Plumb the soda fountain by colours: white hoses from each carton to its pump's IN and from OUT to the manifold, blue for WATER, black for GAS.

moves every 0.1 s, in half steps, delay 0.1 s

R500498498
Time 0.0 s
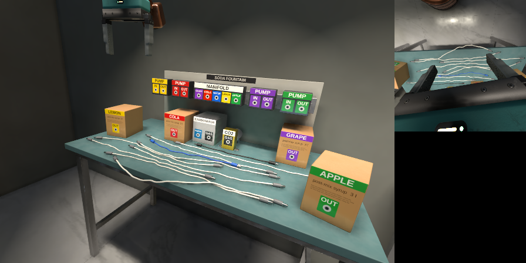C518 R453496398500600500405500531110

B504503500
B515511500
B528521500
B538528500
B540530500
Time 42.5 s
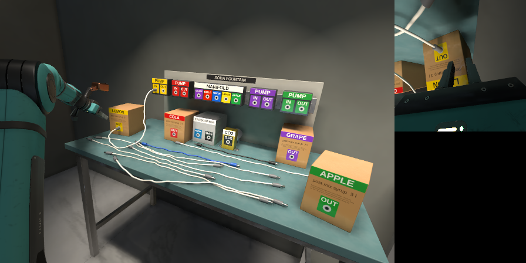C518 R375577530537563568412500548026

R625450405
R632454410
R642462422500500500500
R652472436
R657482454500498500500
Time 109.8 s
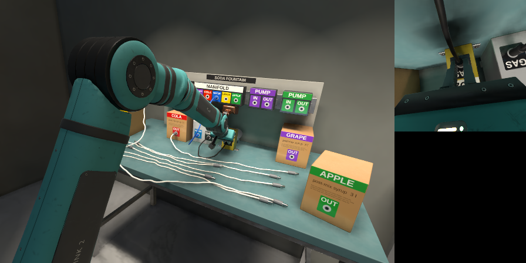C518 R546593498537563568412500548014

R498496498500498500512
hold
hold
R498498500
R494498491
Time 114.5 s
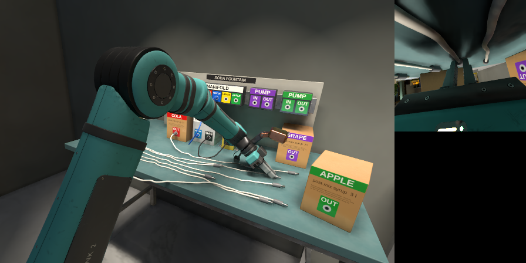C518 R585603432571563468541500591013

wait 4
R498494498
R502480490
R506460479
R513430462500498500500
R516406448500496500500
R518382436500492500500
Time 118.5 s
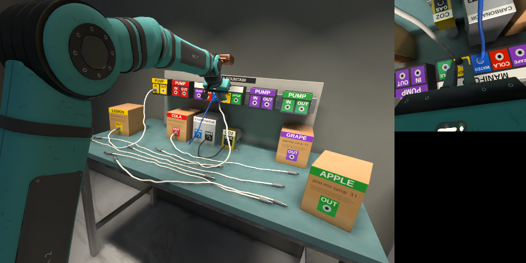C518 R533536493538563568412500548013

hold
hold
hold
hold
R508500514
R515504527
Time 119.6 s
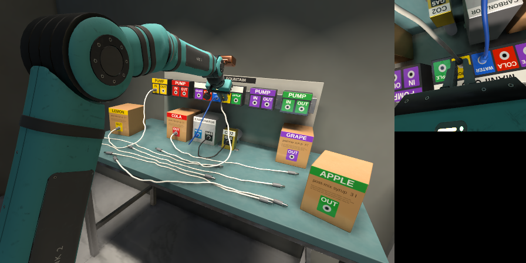C518 R537537499537563569412500548013

R514500525505500495500
R517500532499500484500
R515500529493500470500
R515500531489500461500
R513500529489500459500
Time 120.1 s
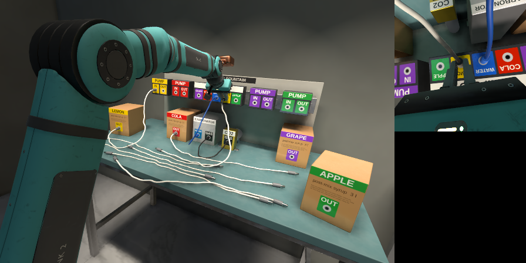C518 R538537502545561565413513548013

R512500525493498470500
R512500525499498482500
hold
hold
hold
R514502523515498509500
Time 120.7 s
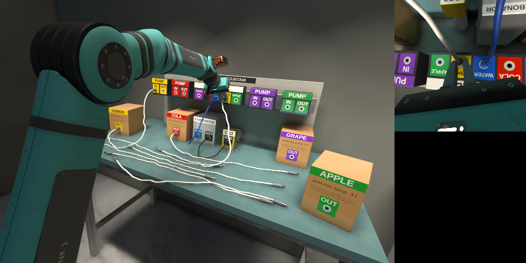C518 R538537502552560561415525547013

R514502525521498520500
R516502525527498531500
R514500523526498533500
R509500516520500526500
R505498507510500514500
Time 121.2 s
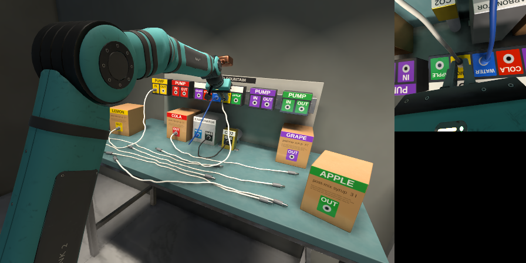C518 R538537502540562568412505547013

R498498498501500506500
R495496493497500504500
R497498495
R498498500500500502500
R500498500500500500500
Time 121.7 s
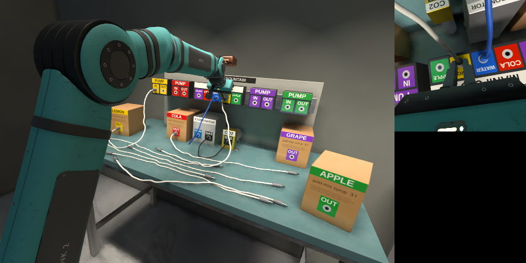C518 R538537502537563568412500548013

hold
hold
hold
R498498500500500500513
hold
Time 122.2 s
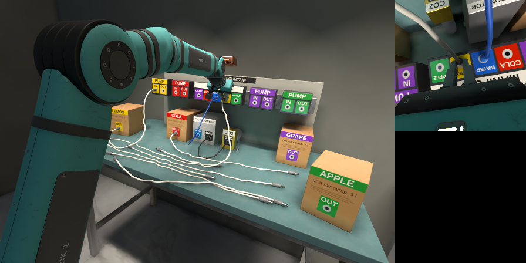C518 R538537502537563569412500548013

hold
hold
R494488489
R484478475
R462468454500492500500
R431462434500480500500
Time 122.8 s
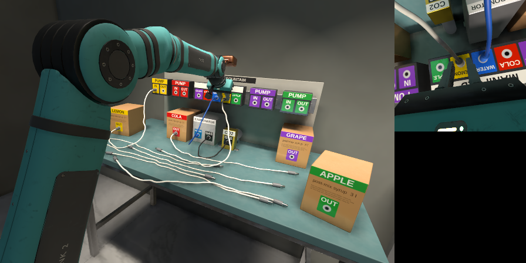C518 R538536501537563568412500548026

R400464425500462500500
R374474424500444500500
R360488432500432500500
R356500443500426502500
R358512456500424502500
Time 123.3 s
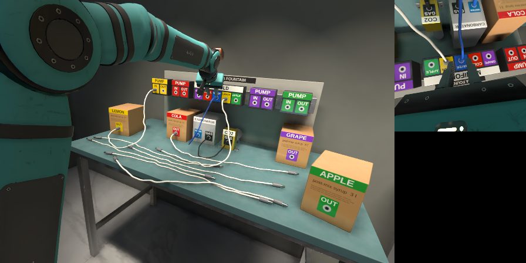C518 R518531487517563576402501522026

R362524465500424502500
R368538476500424502500
R373548485500424502500
R377562494500422502500
R382576503500422502500
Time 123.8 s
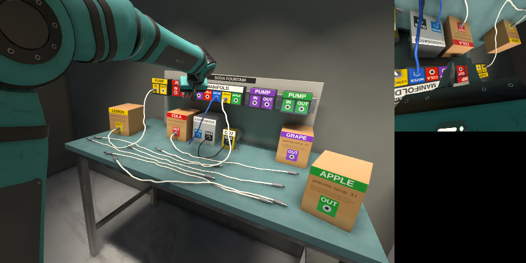C518 R487538480473563572407501464026

R388596510500426502500
R396616513500430502500
R410636512500440502500
R429648509500452502500
R452652505498466502500
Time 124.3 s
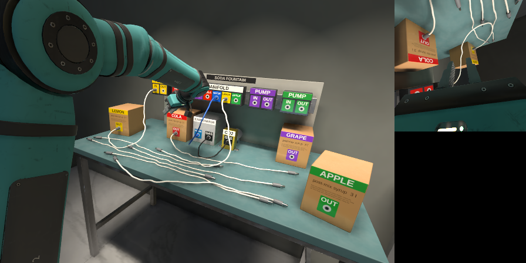C518 R467557482443563553432501426026

R469646502498480502500
R484626499498490502500
R494596499
R498564498
hold
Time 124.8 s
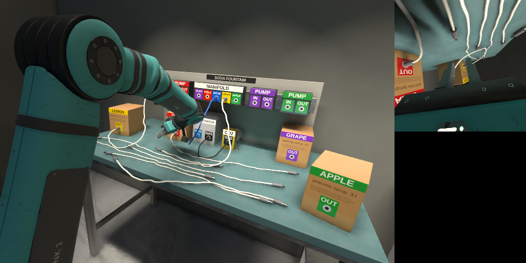C518 R460586483435563543445500417026

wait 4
R500498498
hold
R502498498
hold
hold
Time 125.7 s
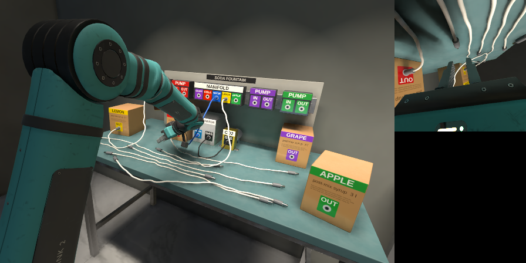C518 R460590483435563543445500417026

hold
R496512501502502500500
R491526504502506500500
R489546506500510500500
R489556506500512500500
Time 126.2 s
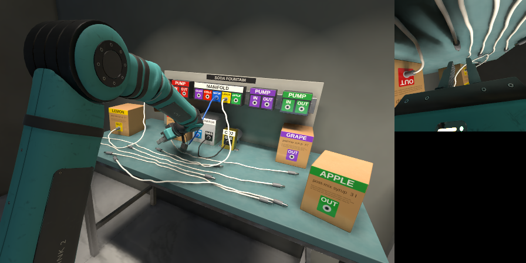C518 R460593483436563544443500418026

R491554504500510500500
R493544503
R496526499
hold
hold
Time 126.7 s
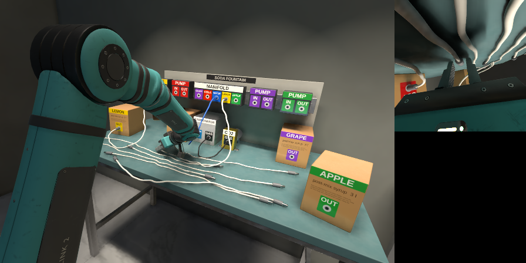C518 R458603484438563547439500421026

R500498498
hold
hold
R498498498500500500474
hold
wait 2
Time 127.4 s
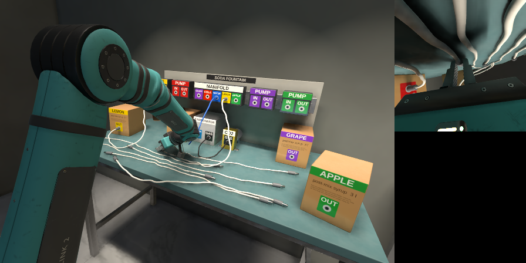C518 R458603484438563547439500421013

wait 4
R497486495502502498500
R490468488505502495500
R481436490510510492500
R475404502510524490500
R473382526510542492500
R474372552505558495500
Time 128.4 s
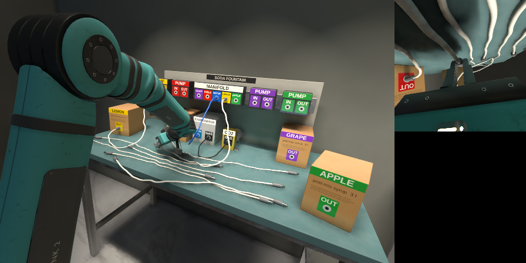C518 R455592484445563555433506426014

R477378571502568498500
R481386580500570502500
R486394579501568504500
R489406573501560504500
R488418567502554502500
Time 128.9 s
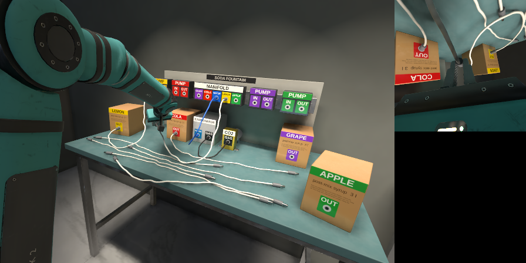C518 R451571497472564572409506460013

R488424563502550502500
R489426561502548502500
R489426559502548502500
R489426559502548502500
R488422565504552503500
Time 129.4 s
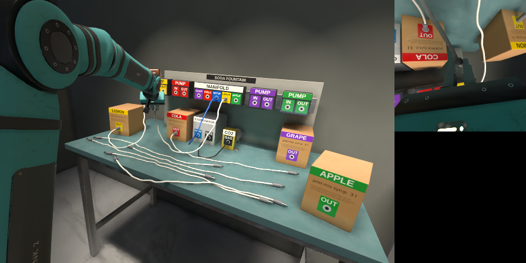C518 R449555510499563577400504495013

R490418575504556503500
R490416586504558503500
R492424598504558503500
R496442599504550503500
R500470587504534503500
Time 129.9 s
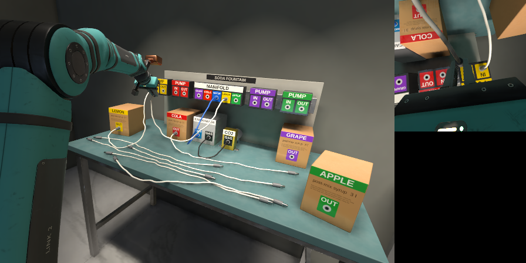C518 R446538529530563572407501537013

R503490564
R504498533502506500500
R504498513
R502498500
hold
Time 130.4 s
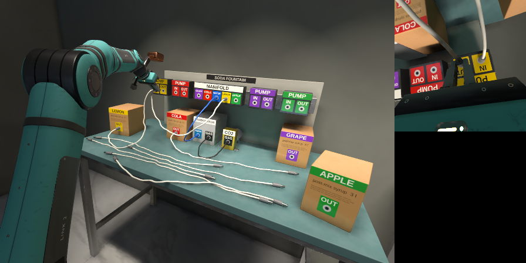C518 R446536540537562569412500548013

hold
hold
hold
R503496496
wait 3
R512500512
R519504528
R522506533
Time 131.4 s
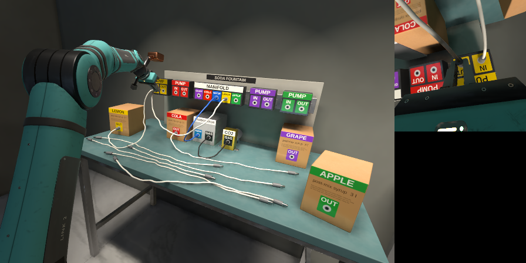C518 R447536540537562569412500547013

R517504528
R513496519
R511494516502500498500
R514498521505500497500
R519498530507500493500
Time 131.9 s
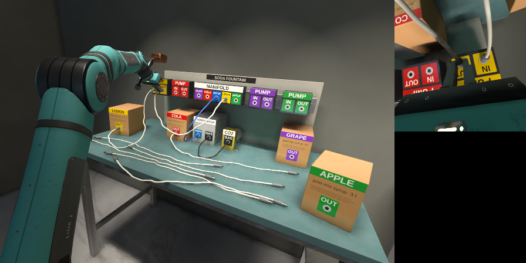C518 R450537546537563568412500548013

R522498537503500482500
R517498530495500471500
R517498530489500461500
R515498529489498459500
R514496525493498470500
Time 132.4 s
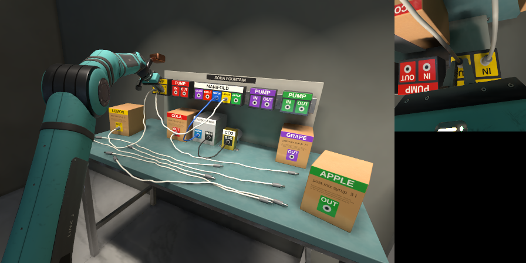C518 R451537549548561563414517549013

R514498523501496484500
hold
hold
hold
R516498523515496509500
R516498523523496520500
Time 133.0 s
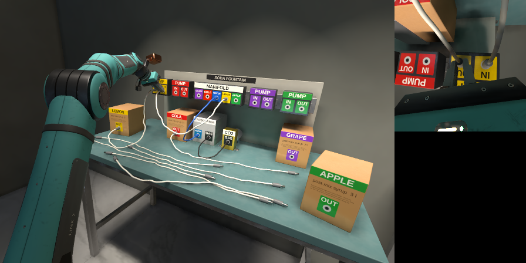C518 R451537549552560561416526547013

R516498523529496532500
R516498521528498534500
R512496514520498526500
R505496505511500516500
R501496496503500507500
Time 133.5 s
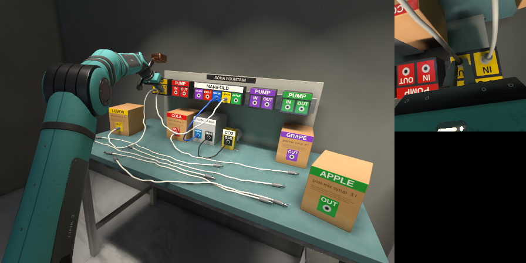C518 R452537549539562568412503548013

R498494491499500504500
R499494494
R502496498500500502500
R504496499
hold
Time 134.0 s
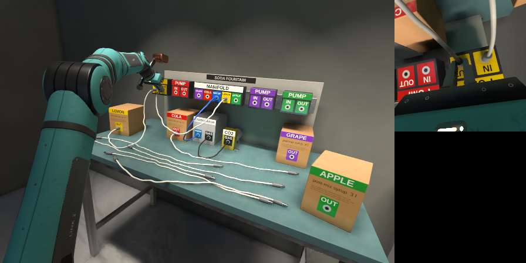C518 R452537549537563568412500548013

hold
R502496498502500500513
hold
hold
hold
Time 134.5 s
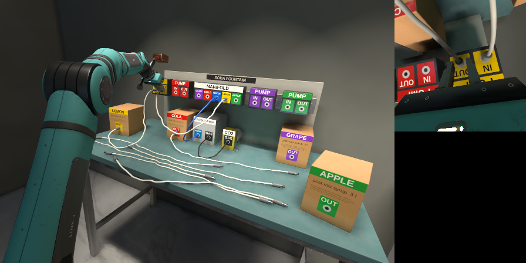C518 R452537549537562569412500548026

R496492487
R489486472
R484476444500502500500
R486466412500506500500
R503466385500512500500
R529468365500518500500
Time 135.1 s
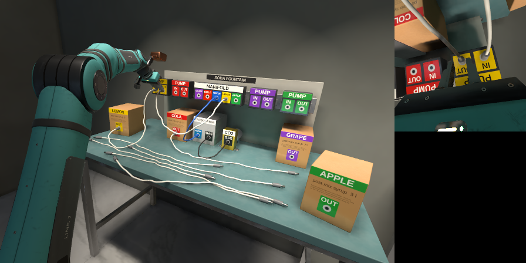C518 R449534540539562568413500549026

R559474358500524500500
R581482356498528502500
R595488361498530502500
R604492365498532502500
R611494370498532500500
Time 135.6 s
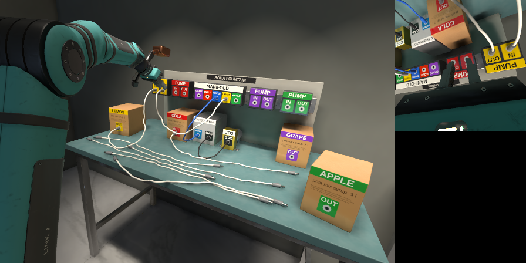C518 R463529511550562561423499564026

R615498375498532500500
R618504377498534500500
R620510380498534500500
R621516382498534500500
R623522384500534500500
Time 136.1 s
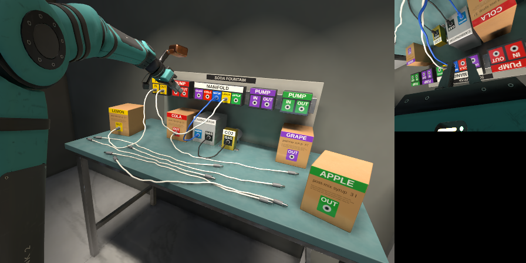C518 R484530488561563549438500578026

R624532389500534500500
R624540391500534500500
R625546395498532500500
R624552399498532500500
R624558403498532500500
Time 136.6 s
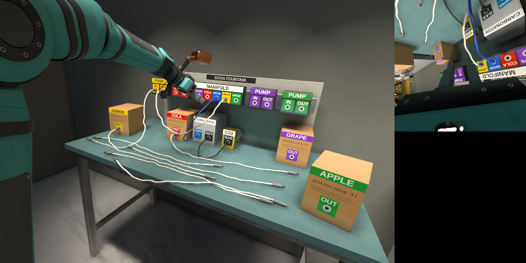C518 R509537464570563533458499591026

R623566407498532500500
R622570411498532500500
R621574415498530500500
R619578418500530500500
R618582420500530500500
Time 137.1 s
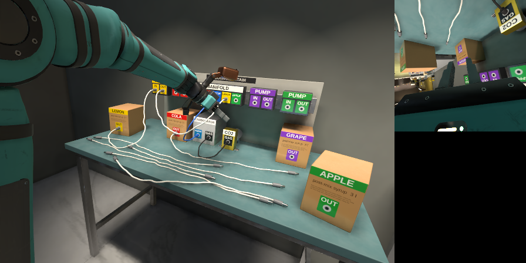C518 R535551445576563517479500598026

R618584420500530500500
R618588422498530500500
R616590424498530500500
R615590426498530498500
R608590430498530498500
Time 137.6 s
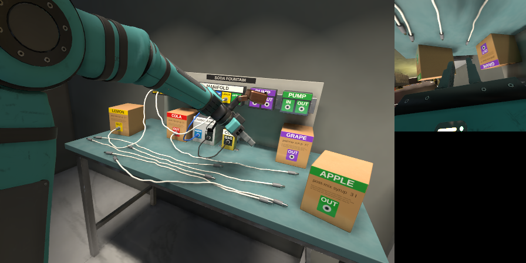C518 R559569429577563500500500600026

R597584436500528498500
R576576449500526500500
R553564465500522500500
R528546481498516500500
R510524492498510500500
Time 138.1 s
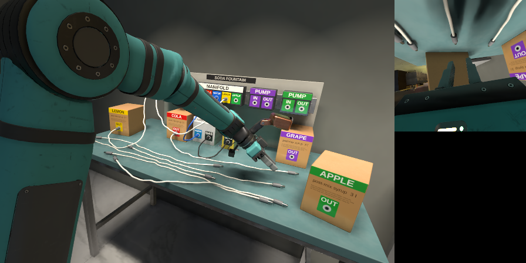C518 R579588416576563484520500598026

hold
R498498498
R498498500
hold
hold
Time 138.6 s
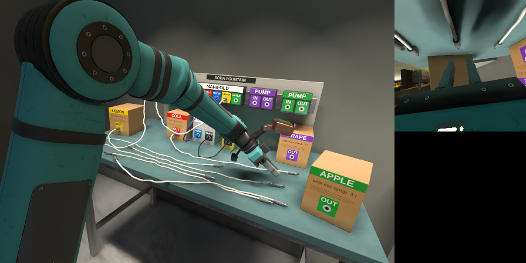C518 R580590416575563482523500597026

hold
R496496499
R494496501
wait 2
R498498500
hold
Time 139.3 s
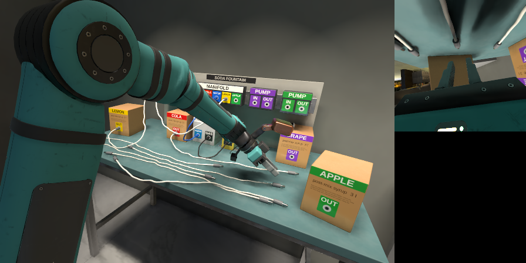C518 R579590416575563482523500597026

hold
R502510498500502500500
R507526497502504500500
R511546496500506500500
R511556496500508500500
R509552496
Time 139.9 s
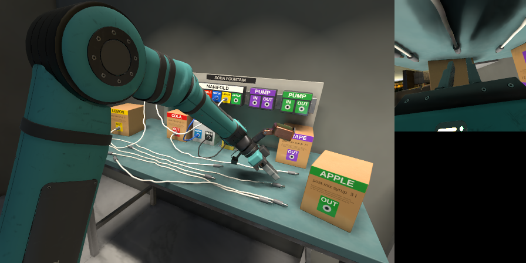C518 R581597416575563479526500596026

R505542497
R500526498
hold
hold
hold
